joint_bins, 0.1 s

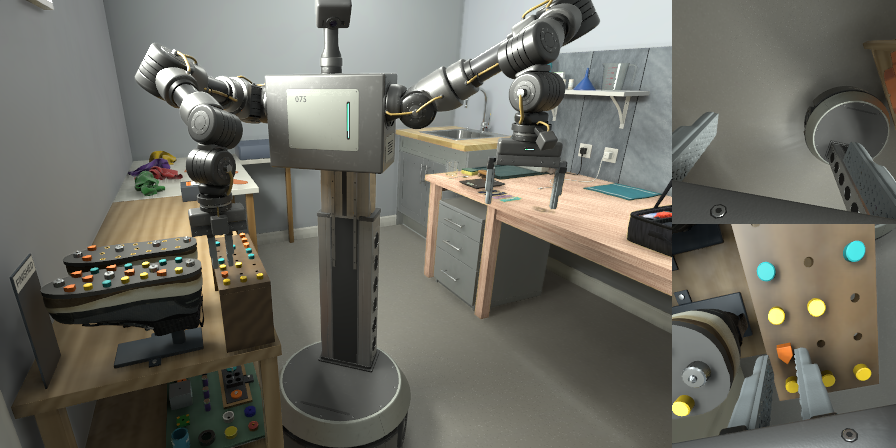R joints 106 4 -124 85 -59 19 -49, 560 -77 193, 0 0 -100, -65 76 0, 20. L joints -12 122 5 120 -66 23 130, 367 515 328, 0 0 -100, 0 -100 0, 110. Torso joints 803. Base. Camera 1236 421 569, -89 -31 -34, -33 95 -1

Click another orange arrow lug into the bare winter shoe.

128 128 128 128 128 128 128 47 127 128 129 128 128 128 129 255 128 128 128 128
